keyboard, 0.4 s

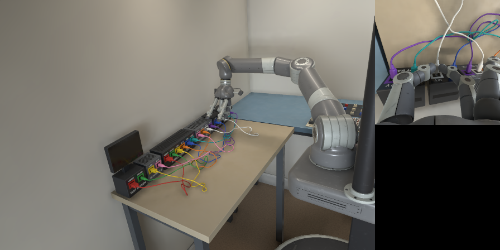R 131 584 1411, -13 97 -18, -56 -23 -79, 5, tips 0 -16 175, 30 117 164, 0 12 177, -30 127 155. Base. Camera 653, -5 40 92, 99 13 0

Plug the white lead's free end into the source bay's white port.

> a3 f1 w3 x5
